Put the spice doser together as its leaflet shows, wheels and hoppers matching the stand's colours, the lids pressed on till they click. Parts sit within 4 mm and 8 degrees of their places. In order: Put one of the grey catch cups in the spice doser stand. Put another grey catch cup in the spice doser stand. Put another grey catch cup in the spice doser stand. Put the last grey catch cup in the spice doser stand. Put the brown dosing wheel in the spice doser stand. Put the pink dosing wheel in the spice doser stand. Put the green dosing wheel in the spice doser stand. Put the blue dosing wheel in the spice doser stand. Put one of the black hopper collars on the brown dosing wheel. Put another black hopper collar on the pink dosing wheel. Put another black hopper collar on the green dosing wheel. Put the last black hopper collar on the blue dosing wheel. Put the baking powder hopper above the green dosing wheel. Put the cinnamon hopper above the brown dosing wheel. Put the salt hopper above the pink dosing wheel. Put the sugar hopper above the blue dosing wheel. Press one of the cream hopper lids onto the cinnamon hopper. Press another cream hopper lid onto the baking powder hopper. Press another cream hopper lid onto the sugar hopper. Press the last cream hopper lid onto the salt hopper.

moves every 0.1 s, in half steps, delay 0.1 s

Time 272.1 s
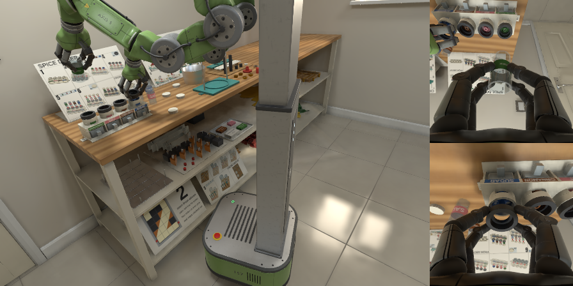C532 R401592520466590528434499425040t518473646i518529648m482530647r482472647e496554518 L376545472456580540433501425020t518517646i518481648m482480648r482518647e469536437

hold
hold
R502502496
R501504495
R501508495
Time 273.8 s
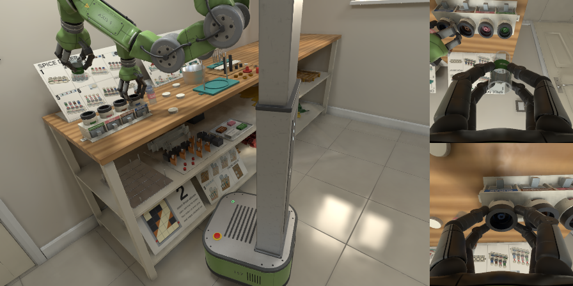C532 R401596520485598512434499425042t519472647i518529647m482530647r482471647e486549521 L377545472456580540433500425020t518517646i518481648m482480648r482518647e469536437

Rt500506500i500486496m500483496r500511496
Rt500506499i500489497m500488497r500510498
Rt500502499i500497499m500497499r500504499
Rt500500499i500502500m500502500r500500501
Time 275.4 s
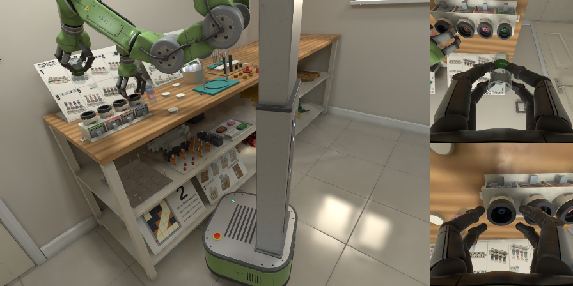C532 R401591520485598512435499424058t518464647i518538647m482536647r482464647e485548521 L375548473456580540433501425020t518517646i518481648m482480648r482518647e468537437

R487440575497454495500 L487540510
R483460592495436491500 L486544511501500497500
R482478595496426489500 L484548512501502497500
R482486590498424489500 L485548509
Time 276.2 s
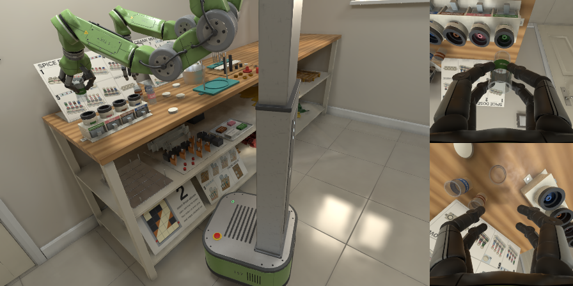C532 R394581553495600498518499402055t518464647i518536647m482536647r482464647e473533536 L369567476459581542433504426020t518517646i518481648m482480648r482518647e466543438

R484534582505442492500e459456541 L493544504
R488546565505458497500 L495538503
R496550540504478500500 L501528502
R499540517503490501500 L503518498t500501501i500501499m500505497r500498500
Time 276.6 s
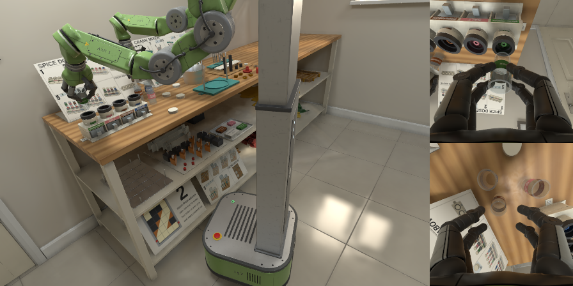C532 R390589568500600499553499415055t518465647i518536647m482535647r482464647e465524545 L367576477461582542432505427016t518515645i518483647m482480648r482518647e465545438

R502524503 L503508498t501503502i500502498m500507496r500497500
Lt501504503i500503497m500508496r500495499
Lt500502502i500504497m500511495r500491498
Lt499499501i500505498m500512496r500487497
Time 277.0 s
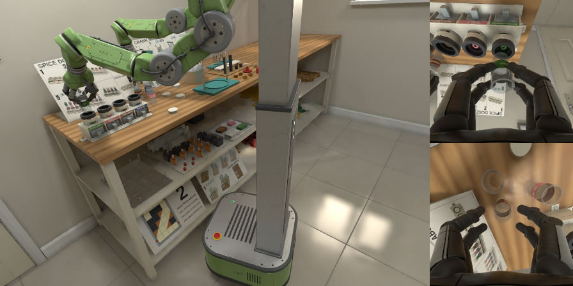C532 R390593570500600500555500416055t518465647i518536647m482535647r482464647e463525546 L367578477460581542432505427020t519519648i518483646m482482646r482520648e466546438

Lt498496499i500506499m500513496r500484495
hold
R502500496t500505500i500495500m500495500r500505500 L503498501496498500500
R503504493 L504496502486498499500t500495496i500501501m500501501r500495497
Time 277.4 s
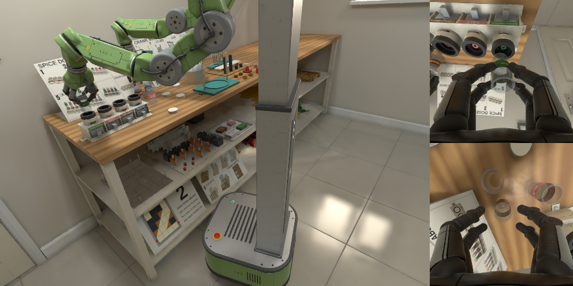C532 R390593570500600500555500416055t518465647i518536647m482535647r482464647e464526546 L367578477460582542432505427020t518519649i518483646m482483646r482519648e466546438

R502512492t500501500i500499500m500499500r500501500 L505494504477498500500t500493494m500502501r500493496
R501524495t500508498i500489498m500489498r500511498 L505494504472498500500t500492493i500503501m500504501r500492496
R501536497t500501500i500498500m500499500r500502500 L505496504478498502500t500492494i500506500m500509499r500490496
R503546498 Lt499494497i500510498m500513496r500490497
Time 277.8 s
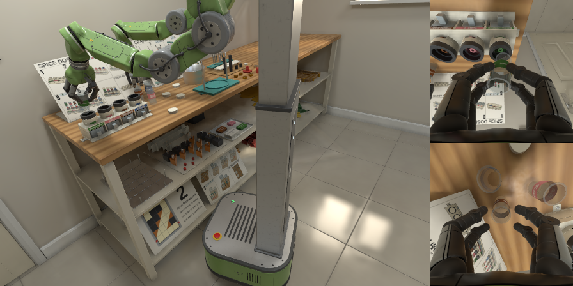C532 R390597568500600500555500416041t518471646i518528646m482528646r482471646e463527545 L367577477460587528433493426019t519515644i518480648m482479649r482517646e465545440

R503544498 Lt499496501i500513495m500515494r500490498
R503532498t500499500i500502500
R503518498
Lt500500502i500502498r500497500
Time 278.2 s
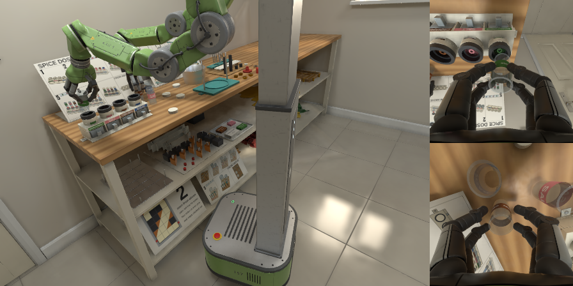C532 R390605568500600500555500416044t518470647i518530647m482530647r482470647e462528545 L367577478459588526434491426018t519517646i518483647m482482648r482518647e464544441

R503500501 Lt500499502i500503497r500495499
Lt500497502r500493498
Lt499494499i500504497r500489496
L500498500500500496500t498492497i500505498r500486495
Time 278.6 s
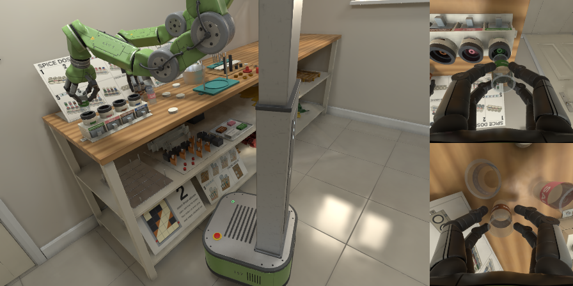C532 R390606568500600500555500416044t518470647i518530647m482530647r482470647e462529545 L368577478459588526434491426020t519519649i518483646m482484647r482520648e464544441

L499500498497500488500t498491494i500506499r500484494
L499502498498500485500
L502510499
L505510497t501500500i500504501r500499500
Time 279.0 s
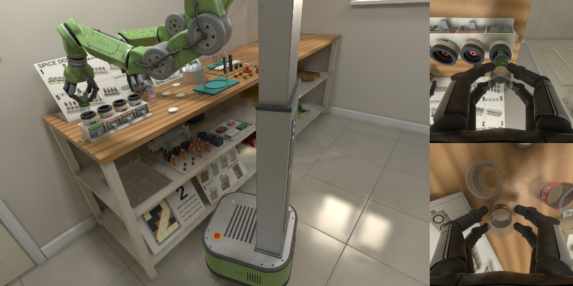C532 R390606568500600500555500416044t518470647i518530647m482530647r482470647e462529545 L367578477466591525433495426019t518516646i518481646m482481647r482517646e461542442

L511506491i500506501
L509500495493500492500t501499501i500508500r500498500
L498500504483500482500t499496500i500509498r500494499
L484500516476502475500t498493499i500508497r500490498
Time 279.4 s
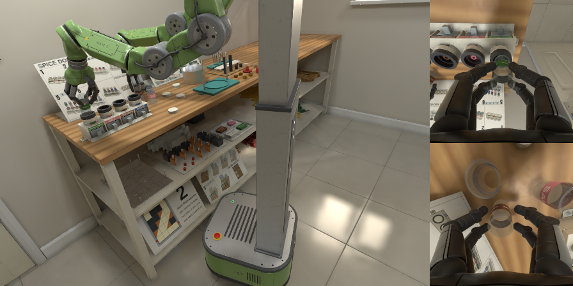C532 R390605568500600500555500416044t518470647i518530647m482530647r482470647e463529545 L368580476470593522433496426019t520519648i518484648m482485647r482521648e461542442

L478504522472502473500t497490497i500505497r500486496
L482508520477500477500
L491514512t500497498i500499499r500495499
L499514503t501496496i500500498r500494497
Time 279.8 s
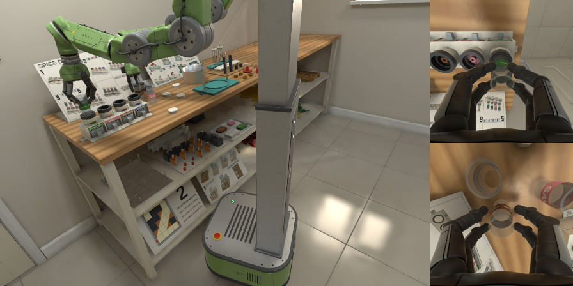C532 R389606568500600500555500416044t518470647i518530647m482530647r482470647e462529545 L365582480487599506432495427019t518518648i518483647m482483647r482518648e446533449

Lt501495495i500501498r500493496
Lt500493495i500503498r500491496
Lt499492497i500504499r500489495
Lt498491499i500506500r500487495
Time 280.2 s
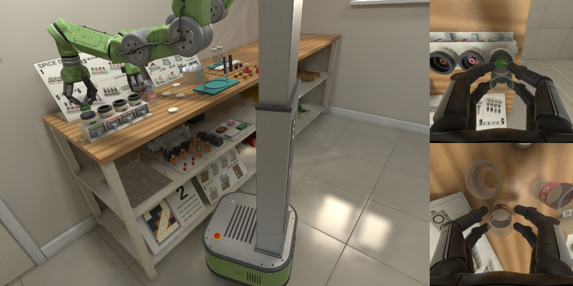C532 R390605568500600500555500416044t518470647i518530647m482530647r482470647e463529545 L365583480486599506432495427019t519517645i518482646m482483647r482519646e445533450

hold
Rt500503500i500497500m500497500r500503500 Lt499500501i500502500m500508497r500499500
Rt500509500i500492500m500491500r500508500 Lt500500499i500501499m500503499
Rt500513500i500488500m500488500r500512500 Lt501501498i500500499m500501500r500501500
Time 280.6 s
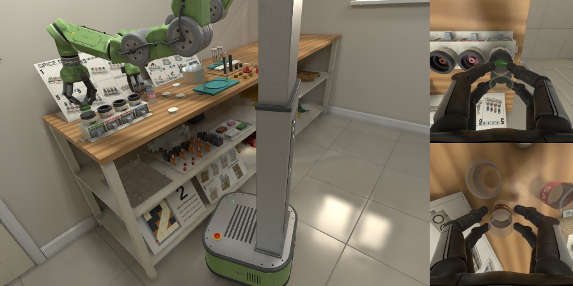C532 R390606568500600500555500416042t518471647i518529647m482529647r482471647e463529545 L364583480487599506432495427020t519517647i518482647m482483647r482519646e445533450

Rt500511500i500488500m500488500r500511500 Lt500500498i500498499m500499500r500500499
Rt500508497i500488496m500488496r500512496 Lt500501499i500497500m500498500r500501499
Rt500518492i500474489m500474489r500526489 Lt500502500i500497500m500497500r500502500
Rt500525487i500466482m500466481r500533482 Lt500506500i500494500m500492500r500506500
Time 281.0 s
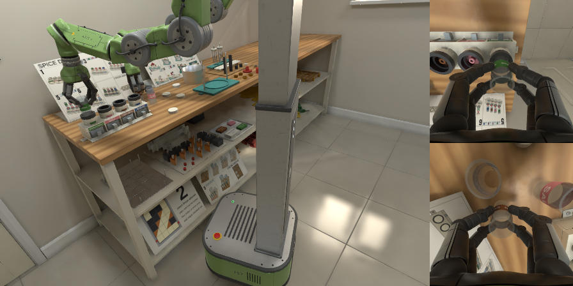C532 R390606568500600500555500416020t518482646i518518646m482518646r482482646e463529545 L365583480487599506432495427023t519519645i518480646m482481647r482520646e445533450

Rt500520491i500473487m500473487r500527487 Lt499508501m500491499r500506500
Rt500520491i500473487m500473487r500527487 Lt499506501m500494499r500505500
Rt499519492i500474488m500474488r500526488 Li500497501m500498500
R503494498r500525488 L503496501
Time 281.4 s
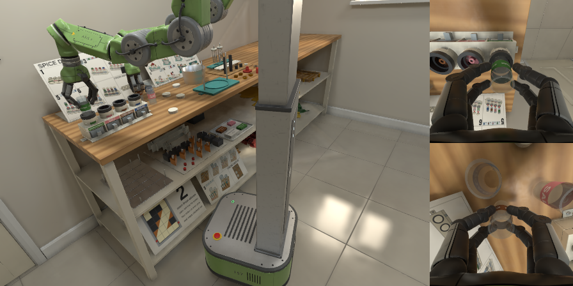C532 R390606568500600500555500416016t520484645i518517645m482516645r482484645e463529545 L365583480486599506432495427036t519526646i518475646m482473646r482526646e445533450

R503476498498502501500t499518492i500475488m500475488 L502484499t500500501
R504456491498504501500t499517492i500475489m500476489r500524489 L502466499
R504434472499512503500i500476489m500477489r500523489 L503442498
R505422446498522504500t499519491i500473487m500474487r500526487 L507430491
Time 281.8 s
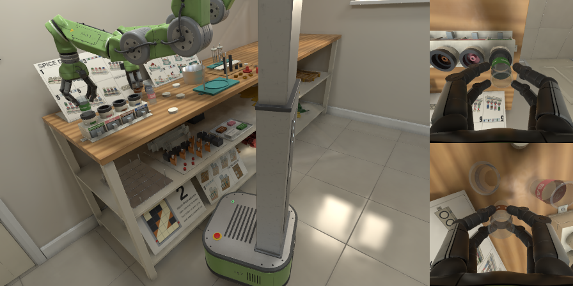C532 R389600567499600499553500415017t519484646i518517645m482516645r482484645e464529545 L364579480486599506432495427038t518527647i518473647m482473647r482527646e445532450

R506418417495540508500t499521490i500470485m500471485r500529485 L512438465498500497500
R506424396494556510500t499523488i500467482m500468483r500532483 L518460436497498495500
R506434385497568514500i501468483r501531483 L521492415498498492500
R505440383498576515500i501468483m501469484r501531484 L523518409497498490500
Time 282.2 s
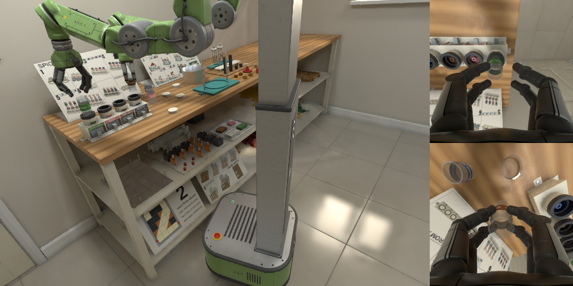C532 R390584550492600498525501403016t520484645i518517645m482516645r482485645e470531538 L367568472488599505432495427037t518527647i518473647m482473647r482527646e445527448

R505450383499580517500t498522489i501468483m501470484r501530484 L524536411496498489500
R503456384500582516500 L523542414495498491500
R504462381502580515500 L522548417495500491500
R504468381505576516500 L523546418495500491500
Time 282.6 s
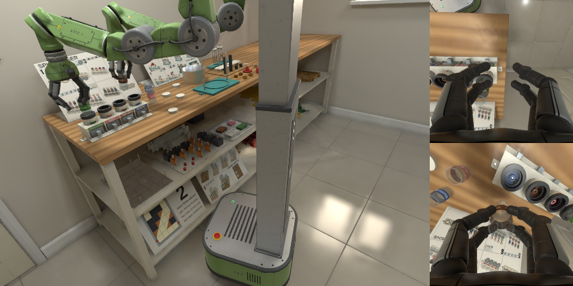C532 R390574527481598507469501405016t519485645i518517645m482516645r482485645e476536526 L371576453494600503433498426037t518527647i518473647m482473647r482527646e449530441

R504490390505562513500i501468483m501469484r501530484 L521540427496498493500
R504512409505544509500 L519534438497498495500
R504532444502524503500 L514526454
R502538476501510502500 L511516468498500497500
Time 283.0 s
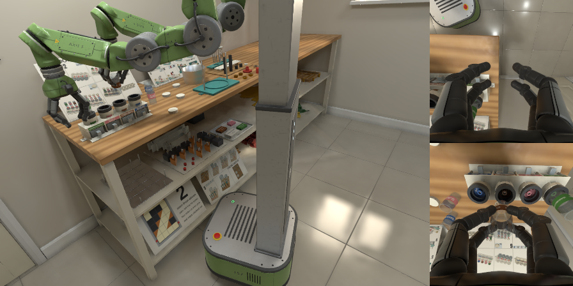C532 R390573506478596519435501424016t519485645i518517645m482516645r482485645e476537513 L375584439500600501433500426037t518527647i518473647m482473647r482527646e452534436

R502526496498502501500i501468483m501469484r501530484 L507508484
R504508502t498520490i501471485m501472486r501527486
R504498502498500501500t498515494i501478490m501479491r501521491
Ri502478490m502479491r502521491
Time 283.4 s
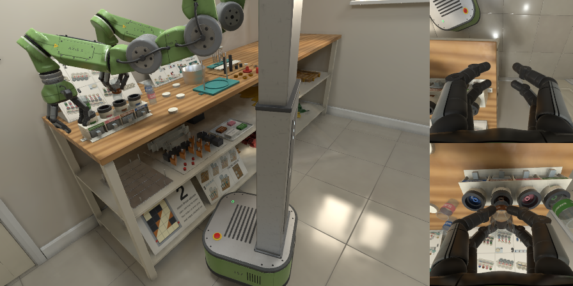C532 R390578505479596519433500426016t519484645i518517645m482516645r482485645e476539512 L376586436501600500433501426037t518527647i518473647m482473647r482527646e452535434

Rt498516493i502477490m502478490r502521491
R503498501i502478490m502478491r502521491
R503504501t499515493i502479491m502479491r502520491
R502514499499500498500i502479491m502480491r502520491
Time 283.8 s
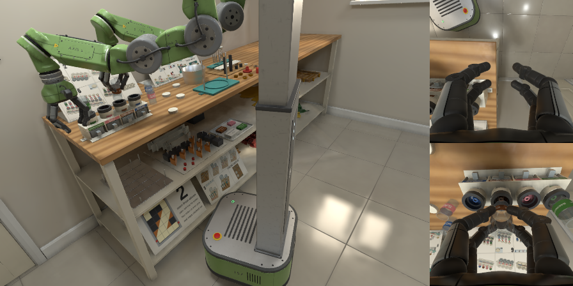C532 R390578504478596519433500426017t519484646i518517645m482516646r482484645e476539512 L376586435501600500433500426037t518527647i518473647m482473647r482527646e452535434

R507516496i502479491m502480491r502520491
R512510493499500498500i502479491m502480491r502520491
R509504495493500492500i502479491m502480491r502520492
R498500504483500482500i502479491m502479491r502520492
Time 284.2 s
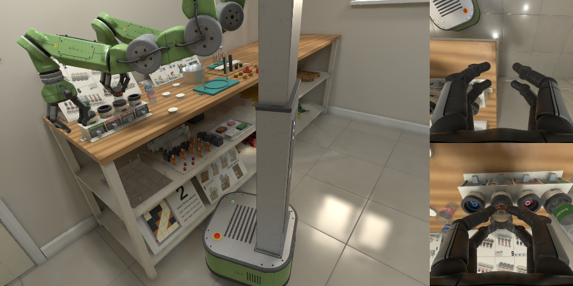C532 R392581503480596518433500426017t519484646i518517645m482516646r482484645e476540511 L376586436501600500433500426037t518527647i518473647m482473647r482527646e452535434

R488502514476500475500i502479490m502479490r502520491
R481504523474500471500t498516493i502477490m502478490r502522490
R484510519478500476500t498519492i502474488m502475488r502525488
R491514512t498521490i502471485m502472486r502528486
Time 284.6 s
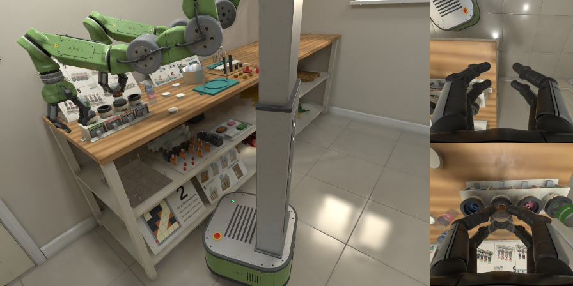C532 R389582506498600503433501426017t519484646i518517645m482516645r482484645e467534515 L376586435501600500433500426037t518527647i518473647m482473647r482527646e452535434

R500516504496500498500t499520491i502473487m502474487r502526487
Rt499517492i502476489m502477489r502522489
Rt499515493i502478490m502479491r502520491
R504502502t498518492i502475488m502476489r502523489
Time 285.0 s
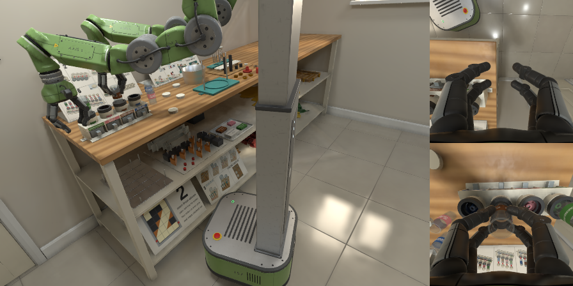C532 R388585506501600500433501426017t519484646i518517645m482516645r482484645e464531517 L376586435501600500433500426037t518527647i518473647m482473647r482527646e452535434

Rt498516492i502477489m502478490r502522490
Rt499508497i501488496m501488496r501511496 Lt500504500i500496500m500496500r500504500
Rt501500500i500499500m500499500r500501500
Rt500499500i500501500m500501500r500499500 Li500497500
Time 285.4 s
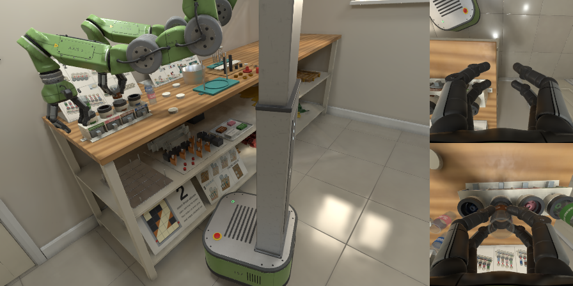C532 R388585506501600500433500426018t519483646i518517645m482516646r482484645e464531517 L376586435501600500433500426041t518528647i518472647m482472647r482528646e452535434

Rt500499500i500501500m500502500r500499500
Rt499498500i500502500m500502500r500499500
Rt500498500i500502500m500502500r500498500
Rt499493500i500507500m500507500r500493500
Rt499493500i500508500m500508500r500492500
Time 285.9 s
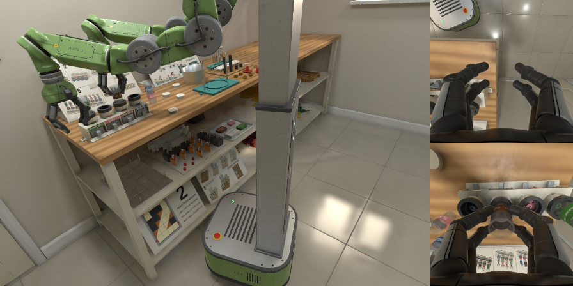C532 R388585506501600500433501426024t519480646i518520646m482519646r482481646e464531517 L376586435501600500433500426045t518530647i518470647m482469647r482531646e452535434

Rt499495501i500506501m500506501r500494501
Ri500502501m500502501
R503486501 L511496510
R503466501i500499500 L522494529
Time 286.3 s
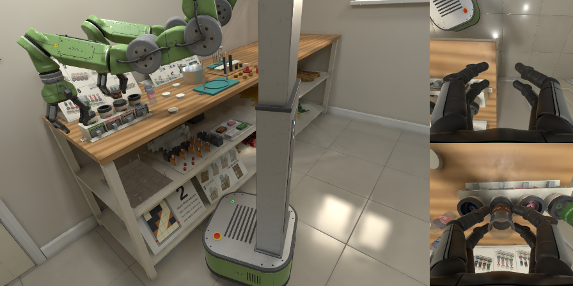C532 R388585506501600500433501426037t518474647i518527647m482526647r482474646e464532517 L376586435501600500433500426045t518530647i518470647m482469647r482531646e452535434

R507440508i500499500 L538490556
R516416519 L553488580
R529416545 L565484601
R549436578e508486516 L575484614e546500526
